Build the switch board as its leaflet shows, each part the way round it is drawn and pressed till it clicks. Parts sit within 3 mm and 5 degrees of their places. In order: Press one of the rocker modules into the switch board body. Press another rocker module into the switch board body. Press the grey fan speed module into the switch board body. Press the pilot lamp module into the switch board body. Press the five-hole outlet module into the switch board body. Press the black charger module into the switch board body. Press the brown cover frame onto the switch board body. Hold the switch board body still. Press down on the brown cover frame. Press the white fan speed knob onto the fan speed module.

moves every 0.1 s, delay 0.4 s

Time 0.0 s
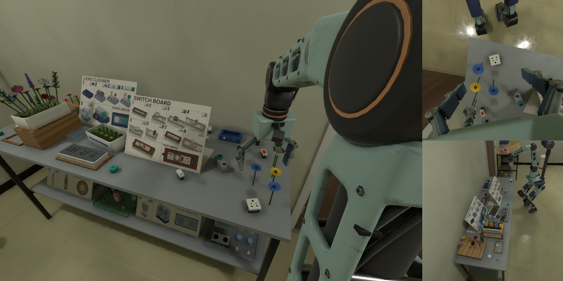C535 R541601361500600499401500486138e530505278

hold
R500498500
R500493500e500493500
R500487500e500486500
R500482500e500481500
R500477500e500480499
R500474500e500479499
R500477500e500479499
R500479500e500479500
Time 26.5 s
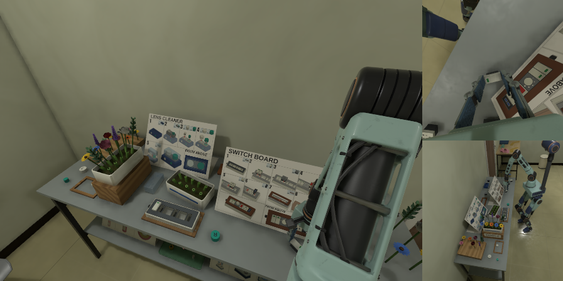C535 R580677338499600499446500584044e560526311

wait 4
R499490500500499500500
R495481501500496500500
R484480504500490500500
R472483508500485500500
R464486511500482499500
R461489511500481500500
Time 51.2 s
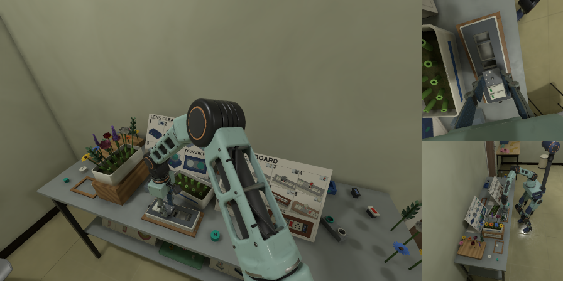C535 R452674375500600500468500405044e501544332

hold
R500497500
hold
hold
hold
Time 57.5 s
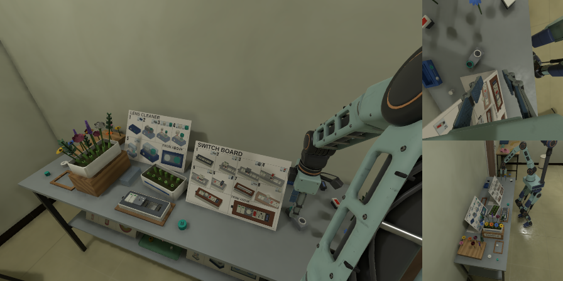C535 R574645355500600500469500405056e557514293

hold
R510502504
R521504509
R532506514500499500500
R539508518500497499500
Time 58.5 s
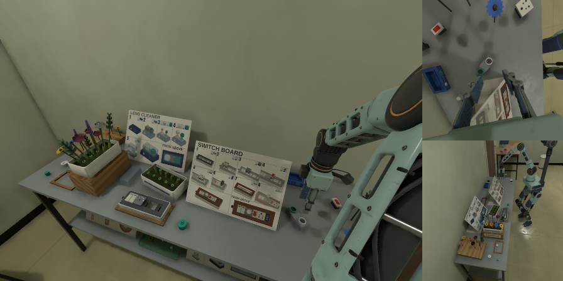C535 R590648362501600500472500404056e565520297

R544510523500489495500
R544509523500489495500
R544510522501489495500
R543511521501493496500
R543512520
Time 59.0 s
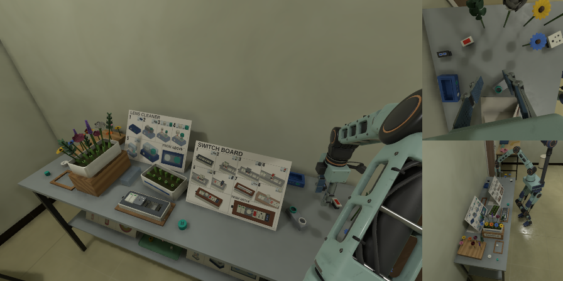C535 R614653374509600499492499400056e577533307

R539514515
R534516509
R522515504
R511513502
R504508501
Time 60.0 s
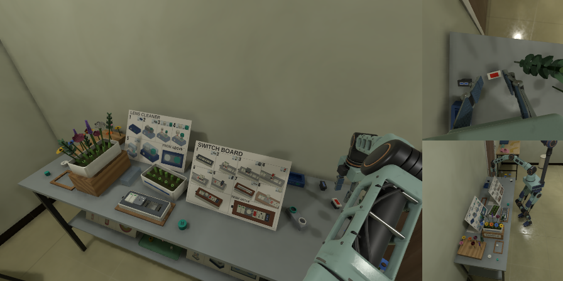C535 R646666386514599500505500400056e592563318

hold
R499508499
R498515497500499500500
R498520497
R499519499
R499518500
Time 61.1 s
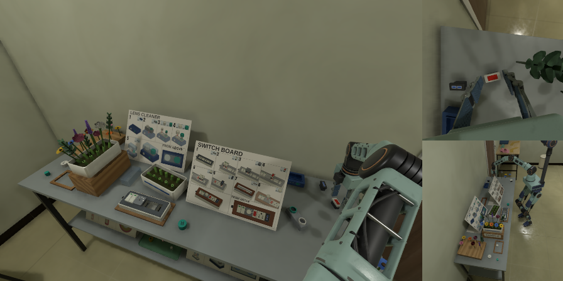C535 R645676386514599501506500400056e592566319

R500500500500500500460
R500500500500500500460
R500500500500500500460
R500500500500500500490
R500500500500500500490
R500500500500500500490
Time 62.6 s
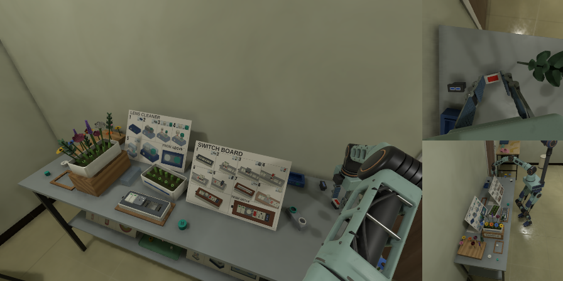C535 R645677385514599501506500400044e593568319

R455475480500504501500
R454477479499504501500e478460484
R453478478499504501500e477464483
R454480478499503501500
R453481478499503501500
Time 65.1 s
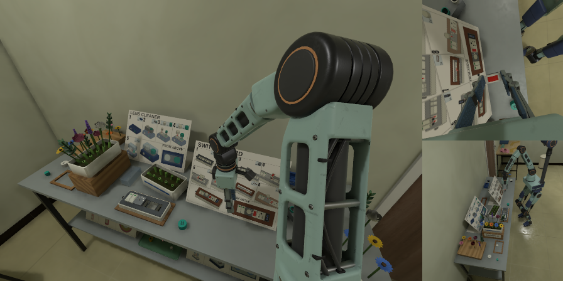C535 R516648363515599497475500403044e533516307

R446507512501503501500
R446508512
R445508512
R446508512
R447508513500500501500
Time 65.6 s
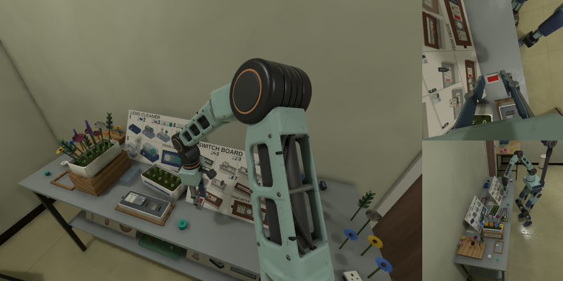C535 R487653369514599496469500405044e521525319

R446508513
R446509512
R447509512
R450509512
R454509511
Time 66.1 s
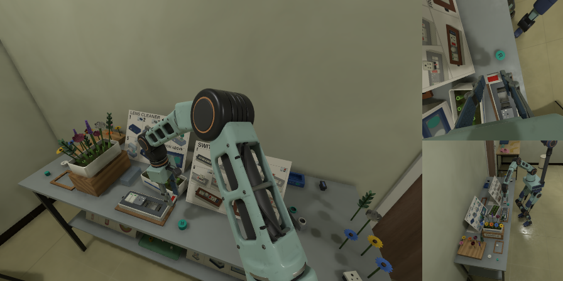C535 R457657377514599495468500405044e504539329

R465509508
R478508505
R490504503
hold
hold
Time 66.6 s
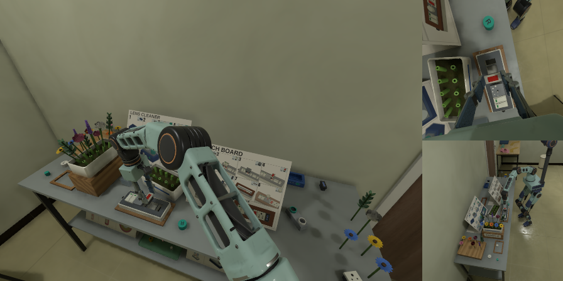C535 R430662383514599495468500405044e485560333

hold
hold
hold
hold
R500504501
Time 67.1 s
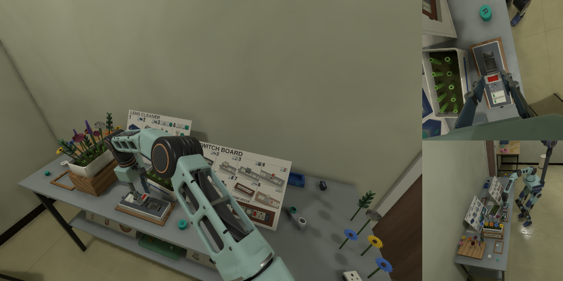C535 R426664384513599496468501405044e480566332

R500508502
R500510502
R500508501
R500507500
R500507500
R500507500
R500507500
hold
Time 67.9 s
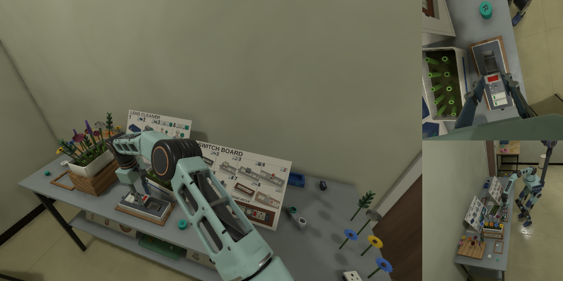C535 R426667384514599496468500405044e480568333

R500502500
hold
hold
R500505500
R500508500
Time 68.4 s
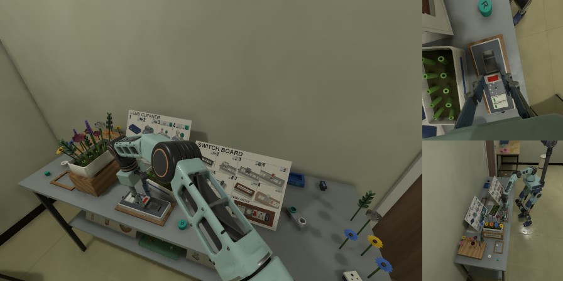C535 R426670384513599496468501405044e479570333

R500511500
R500510500
R500511500
R500513500
R500512500
hold
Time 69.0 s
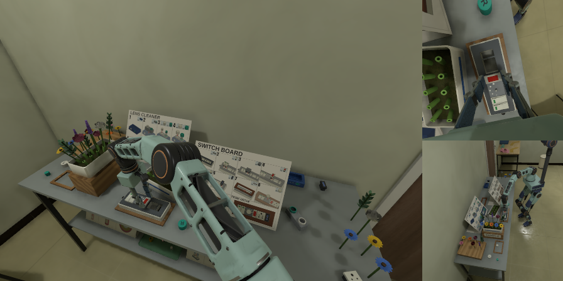C535 R426672385513599496468501405044e479571334

R500504500
R500501500
R500498500
R500496500
R500495500
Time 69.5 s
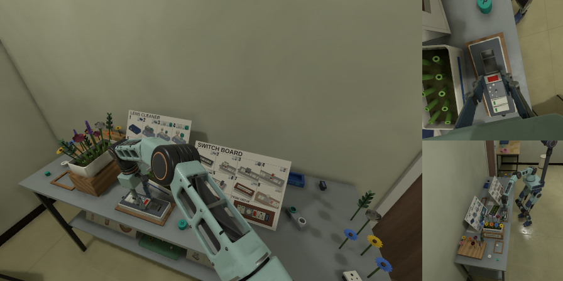C535 R426674385514599496468501405044e478572334

hold
hold
hold
hold
hold
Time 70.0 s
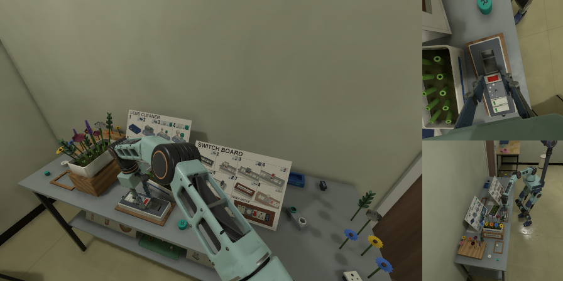C535 R426673384514599496468501405044e479571333

hold
R500501499
R500503499500500500517
hold
R500501500
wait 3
R501488499500502500500
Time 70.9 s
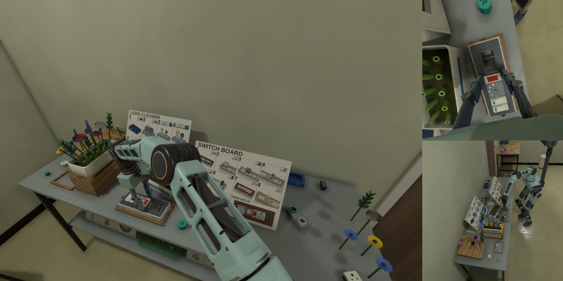C535 R426674384514599496468501405060e479572333

R504475498500504501500
R517468493500509501500
R531468487500516501504e531453499
R540472483500519501500e536450495
R543477480500519501500
R546480478500519500500
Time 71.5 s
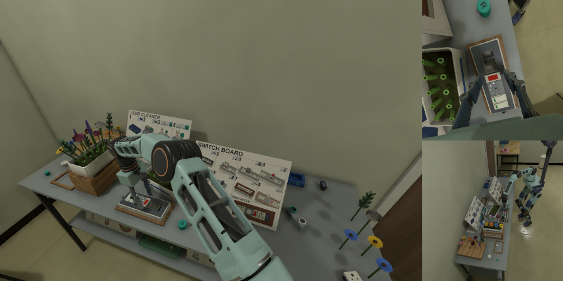C535 R427669384513599496466501406061e480567333

R547482477499519500500
R547485478499520501500
R547487478500520501500
R548488477500519500500
R547490477499519500500
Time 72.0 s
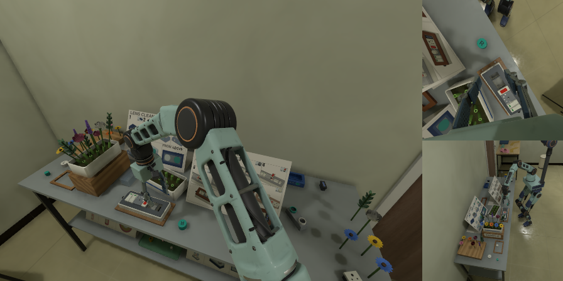C535 R448654374509599494437501423065e498540328

R547491478499519500500
R548492478500519500500
R549493477500519500500
R549494477500519500500
R549495478500519499500
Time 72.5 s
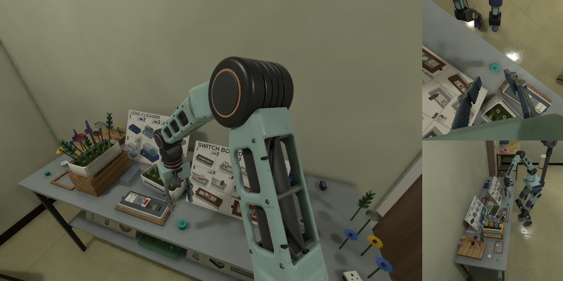C535 R474647362505600492413500451065e514522314

R550495479500519499500
R550497479500520500500
R550498479500519500500
R550499479500519499500
R549500479500519499500
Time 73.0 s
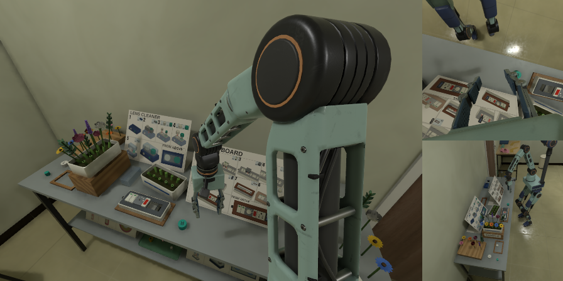C535 R500643349501600492401500485065e524511297

R550501480501519499500
R551502481501519499500
R550503481500519499500
R551504482500519499500
R551506482500519498500
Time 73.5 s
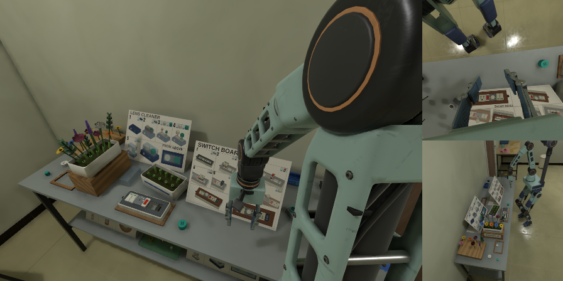C535 R527642337498600494403499522065e530506283

R552507482500519498500
R551508483500519498500
R551509485500519498500
R551510486501519498500
R551512486501519498500
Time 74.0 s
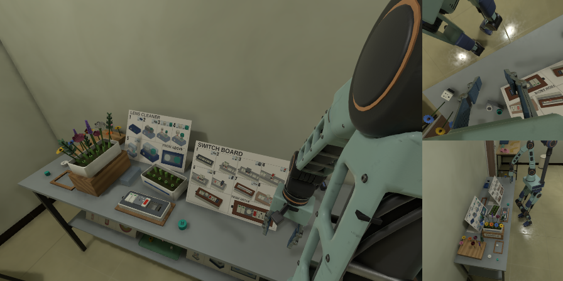C535 R555644327496600497417499556065e535505278

R552514486500519498500
R551516488500519498500e531512516
R551518489500519498500
R549519490500519498500
R545521492500518498500
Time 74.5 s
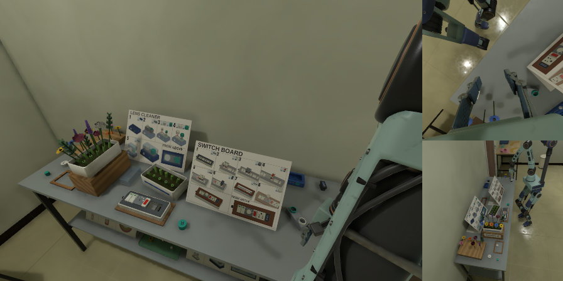C535 R582649318497600499443499582065e545508284

R540522495501516499500
R528520497501513499500
R517516499500509498500
R507508500
R502502500500501499500
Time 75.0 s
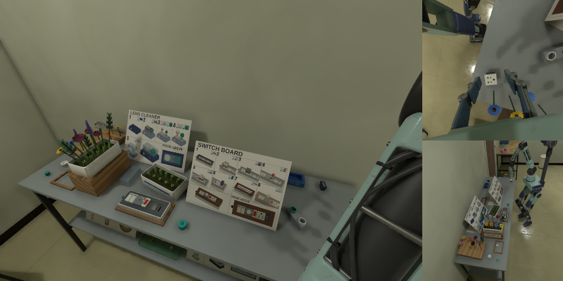C535 R607658312499600500473500596065e564517293

hold
hold
hold
hold
hold
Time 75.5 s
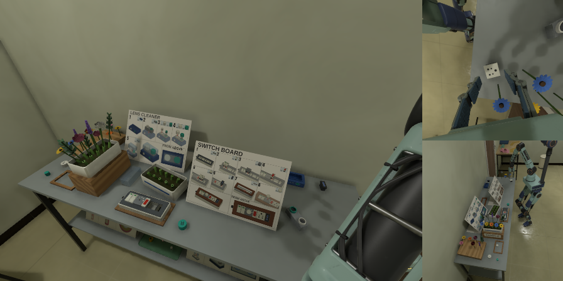C535 R618666310500600500490500599065e571523296

R498508500500499500500
R497515500
R498519501500499501500
R499518501
R500516500
R500514500
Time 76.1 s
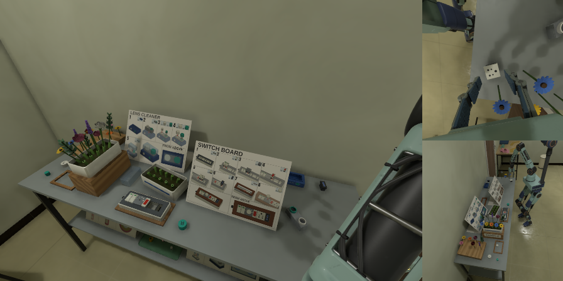C535 R617668310500600500489500599065e572523297

R500508500
hold
hold
R500500500500500500460
R500500500500500500460
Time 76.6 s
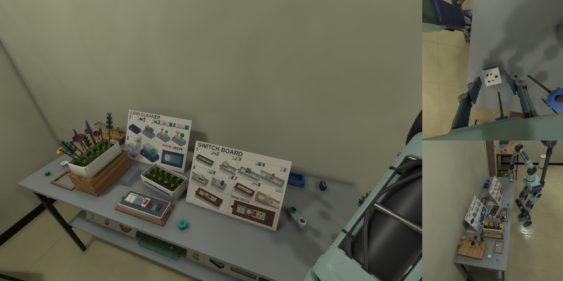C535 R617677311499600500488500599065e578528299

R500500500500500500460
R500500500500500500460
R500500500500500500460
R500500500500500500490
R500500500500500500490
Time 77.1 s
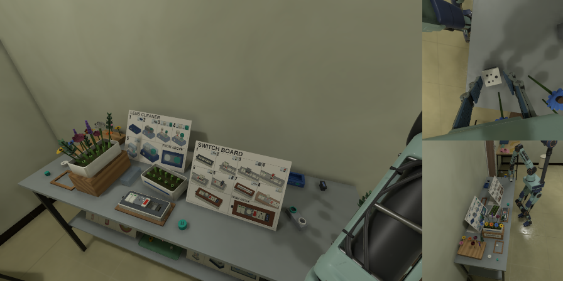C535 R617677311499600500488500599052e578529299

R500500500500500500490
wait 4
R497490501
R492480503500501500500
R476478508500502500500
R461483515500502500500
R452488519499503500500
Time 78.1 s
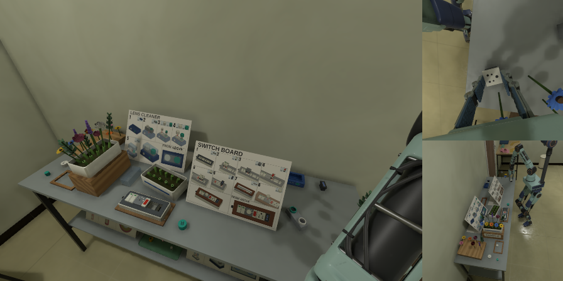C535 R617677311499600500488500599044e578529299

R450491519499504500500
R448493519500504501500
R448494520500503501500
R448495520500503501500
R447495520500503501500
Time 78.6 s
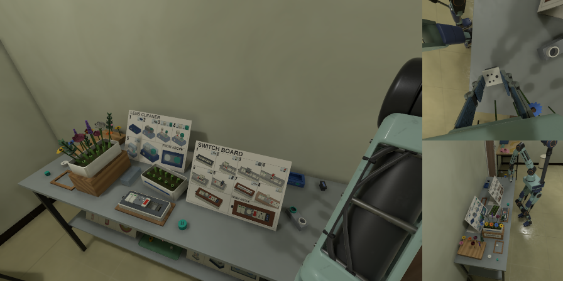C535 R599667318500600500493500600044e563520300

R448495520500503501500
R448496519500504501500
R447497520501504501500
R447497520501503501500
R448497519500503501500
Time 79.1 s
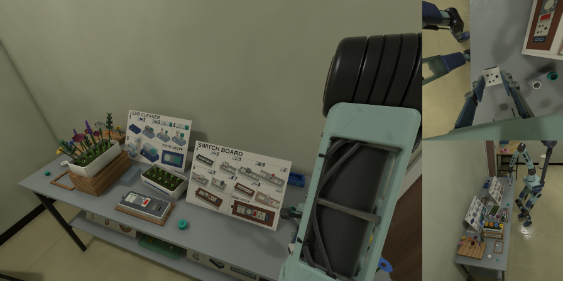C535 R571664328500600499499501600044e544515302

R448497519500503501500
R448498519500503501500
R449498519500504501500
R448497520500504501500
R447497520500503501500
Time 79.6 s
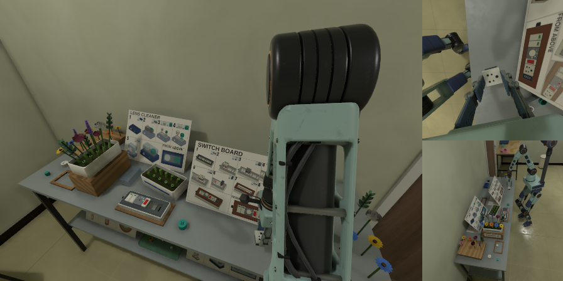C535 R542662339501600500506500600044e526514303

R448498519500503501500
R448498519500504501500
R447499519500504501500
R448499519501503501500
R448499520501503501500
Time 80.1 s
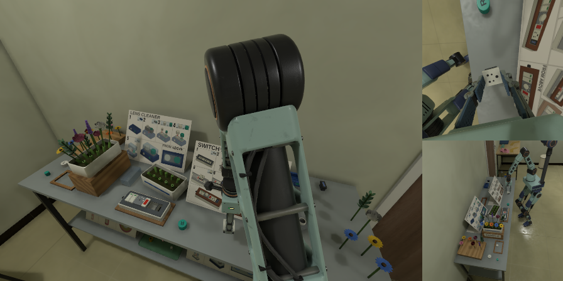C535 R514661350501600499513501599044e510516304

R448499519500503501500
R448499519500503501500
R449499519501503501500
R448500520501504501500
R449501520500504500500
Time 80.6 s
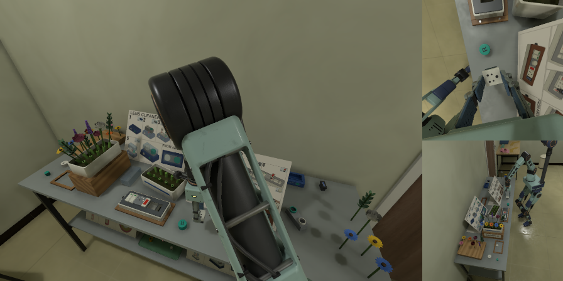C535 R485661361500600499520501598044e494523305

R448501520500503501500
R448502519501503501500
R453503518501503501500
R457505516500503501500
R468507512500503501500
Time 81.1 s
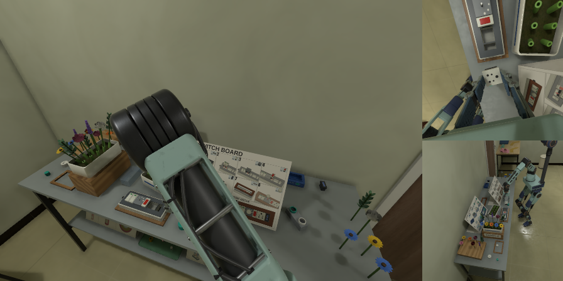C535 R457661372501600499526501597044e480534308

R480508508
R491504504
hold
hold
hold
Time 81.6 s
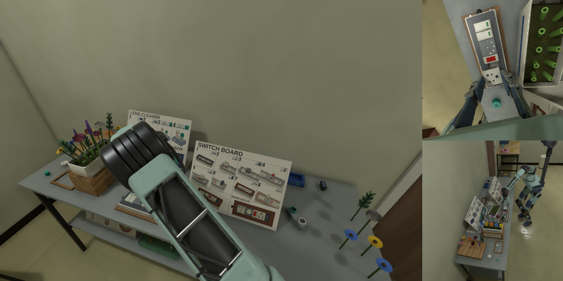C535 R435664381501600499531501595044e469549312

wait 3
R502504502500501500500
R503508503500502500500
R502509503
R501508501
R500507500
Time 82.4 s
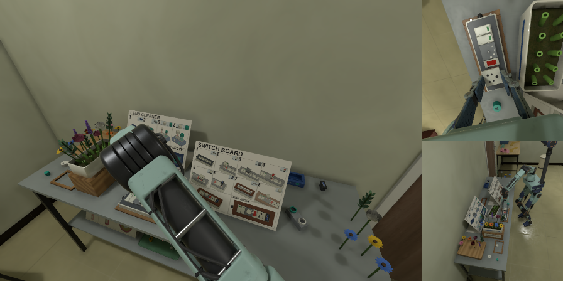C535 R434664381500600499531501595044e468551313

R500507500
R500507500
R500507500
R500504500
hold
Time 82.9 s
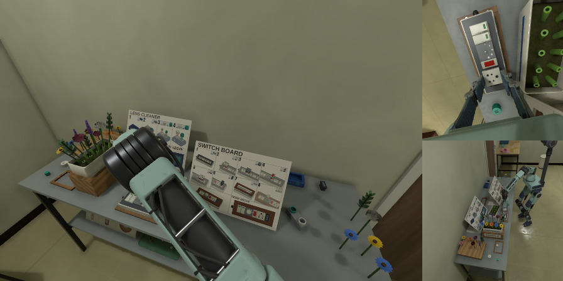C535 R434669382500600499533501594044e468553315

hold
R500503500
R500507500
R500508500
R500508500
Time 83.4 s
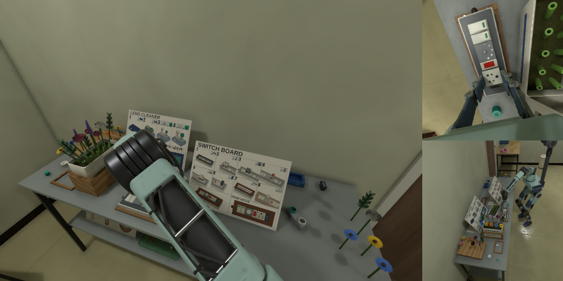C535 R434671382500600499533501594044e467555315

R500508500
R500510500
R500510500
hold
R500506500
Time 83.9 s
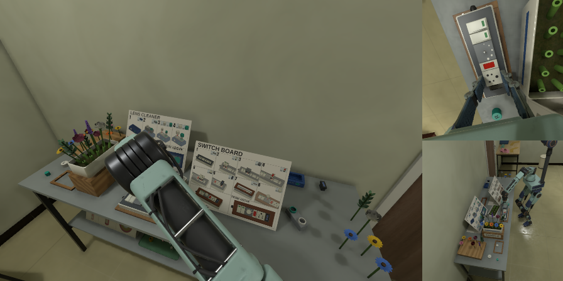C535 R434674383500600500533500594044e467556316

R500503500
R500500500
R500497500
hold
hold
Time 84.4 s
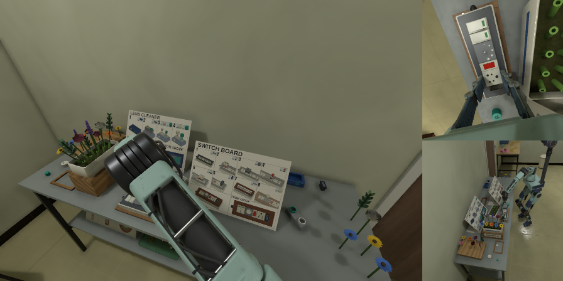C535 R434674382500600500533500594044e466557316

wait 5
R500500500
R500501500500500500517
R500501500
hold
hold
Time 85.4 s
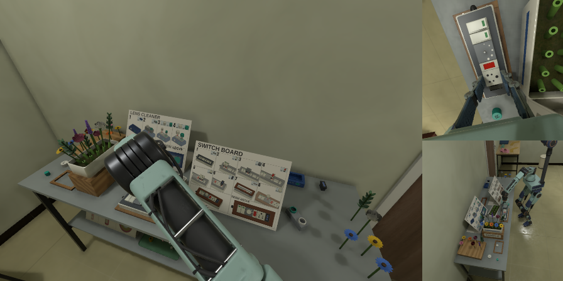C535 R434674382500600499533501594044e467556316

hold
hold
R501489500
R504476501
R515467503
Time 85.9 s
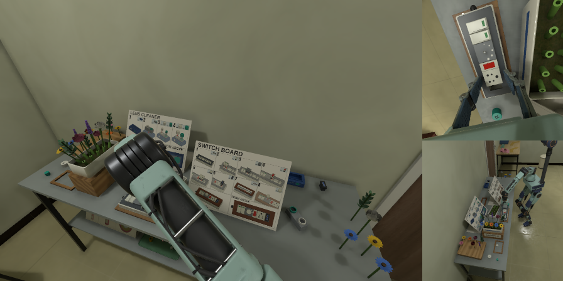C535 R434674382500600499533501594061e467557316

R527465505500499500481
R535465507500495499500
R538465507500490498500
R540466508499486497500
R542467509499484497500
